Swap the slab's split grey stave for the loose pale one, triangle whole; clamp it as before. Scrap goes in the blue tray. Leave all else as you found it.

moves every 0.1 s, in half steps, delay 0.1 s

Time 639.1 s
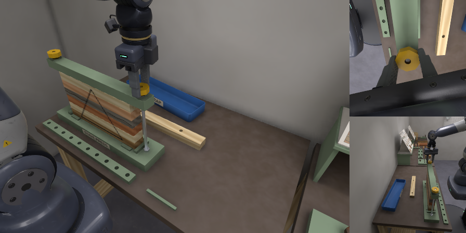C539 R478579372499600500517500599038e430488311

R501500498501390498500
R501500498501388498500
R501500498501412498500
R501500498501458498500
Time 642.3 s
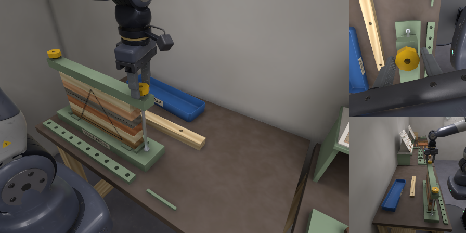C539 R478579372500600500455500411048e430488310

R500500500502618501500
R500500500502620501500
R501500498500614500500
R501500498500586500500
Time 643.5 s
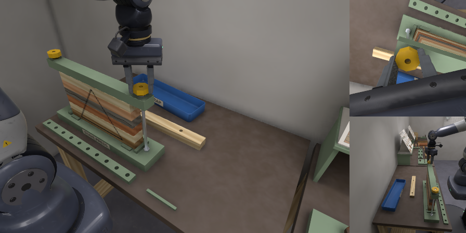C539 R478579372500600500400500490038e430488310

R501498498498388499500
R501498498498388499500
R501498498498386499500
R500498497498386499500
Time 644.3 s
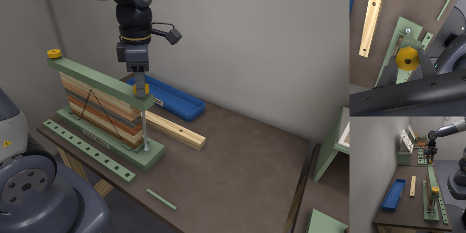C539 R478579372499600500531501405038e430488310

R500498497500386497500
R500498497500388497500
R500498497500388497500
R500498497500390497500
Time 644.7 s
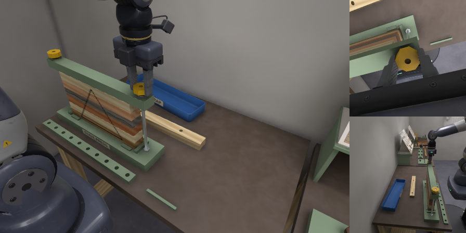C539 R478579372499600500587501451038e430488310

R500498497500388497500
R500498497500388497500
R500498497500386497500
R501498498500388497500
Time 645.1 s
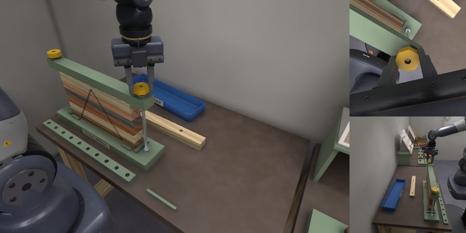C539 R478579372499600500594501533038e430488310

R501498498500386497500
R501498498500388497500
R501498498500390497500
R501498498501390498500
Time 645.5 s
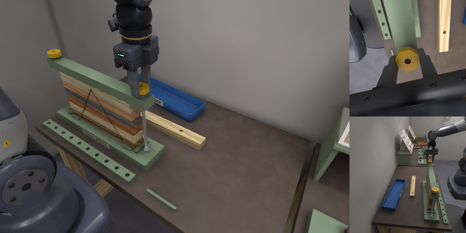C539 R478579372499600500537500593038e430488311

R501498498501388498500
R501498498501386498500
R501498498501394498500
R501498498501436498500
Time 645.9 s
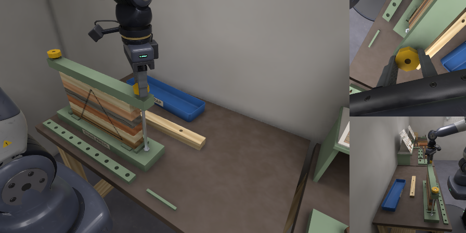C539 R478579372499600500456500590038e430488310

R501500498501478498500
hold
hold
R501500498501500498510
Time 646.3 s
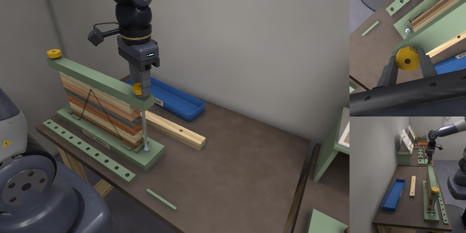C539 R478579372499600500440500580038e430488310

hold
hold
R500498500500500500500
R500498500500526500500
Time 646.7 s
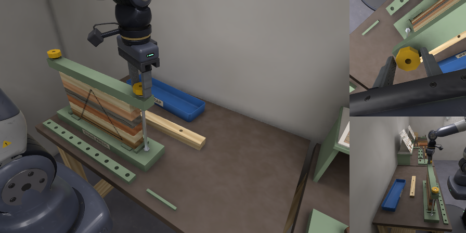C539 R478579371500600500440500580048e430488310

R500500500500574500500
R501500498500606500500
R501500498500616500500
R501500498502618501500
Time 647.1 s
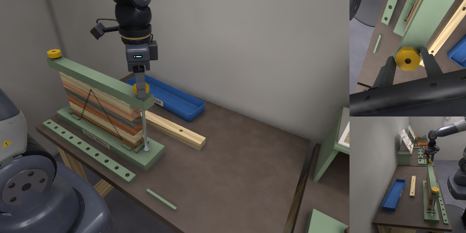C539 R478579371500600500494500600048e430488310

R500500500502618501500
R500500500500618500500
R500500500500616500500
R501498498500618500500
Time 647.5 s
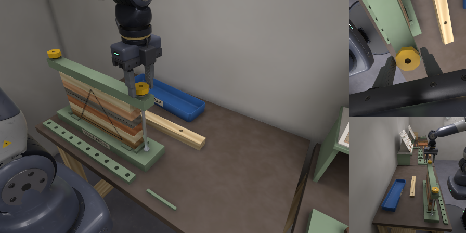C539 R478579372500600500581500559048e430488310

R501498498500616500500
R500500500503616500500
R500500500503616500500
R500500497500618500500
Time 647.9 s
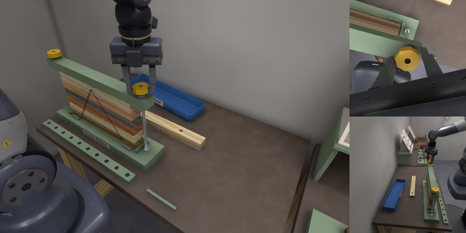C539 R478579372500600500599500486048e430488310

R501500498500618500500
R500500500502620501500
R500500500502618501500
R501500498502616501500
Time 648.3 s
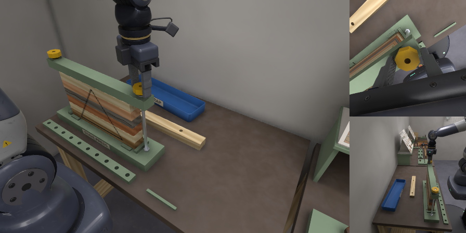C539 R478579372500600500551500414048e430488310

R501498498500618500500
R500498500500616500500
R500500500503616500500
R500500500503618500500
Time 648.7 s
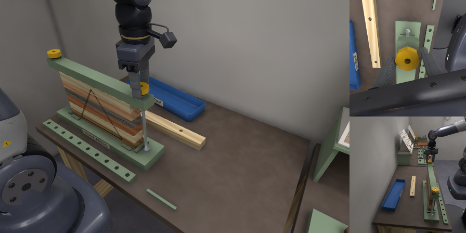C539 R478579372500600500465500406048e430488310

R501500498500618500500
R501500498500616500500
R500500500502618501500
R498498499502600501500
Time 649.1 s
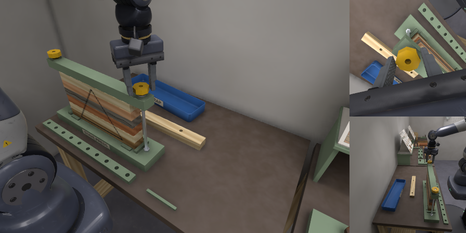C539 R478579372500600500402500480048e430488310

R501500498500568500500
R501500498500540500460
R500500500500518500460
R500498500500504500460
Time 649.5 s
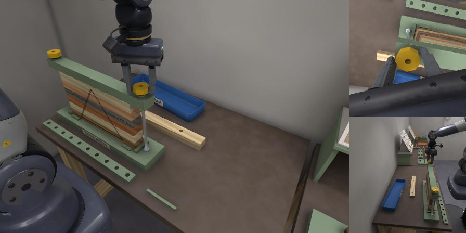C539 R478579371500600500401500514048e430488310

hold
hold
hold
R501500498500500500460
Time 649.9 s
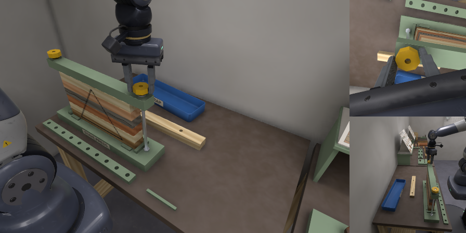C539 R478579372500600500401500514038e430488310

R501500498500500500490
R501500498500474500490
R501500498500430500490
R501500498500398500500
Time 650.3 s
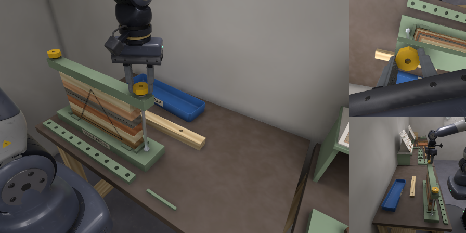C539 R478579372500600500400500499038e430488310

R501500498498390499500
R501500498498390499500
R501500498498388499500
R501500498498388499500
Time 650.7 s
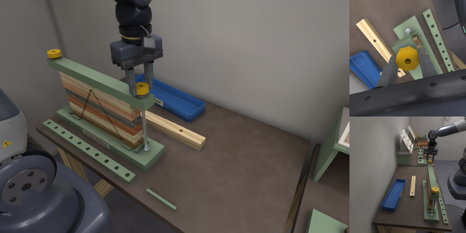C539 R478579372500600500441500419038e430488310

R500500497498388499500
R500500497498390499500
R500500497498386499500
R500500497498388499500
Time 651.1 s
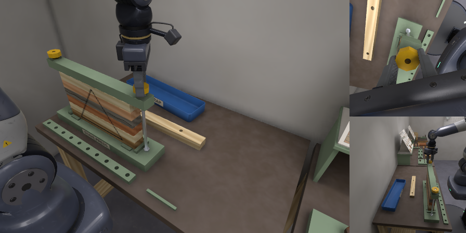C539 R478578372499600500511500401038e430488310

R500500497498388499500
R500500497500388497500
R500500497500388497500
R500500497500388497500
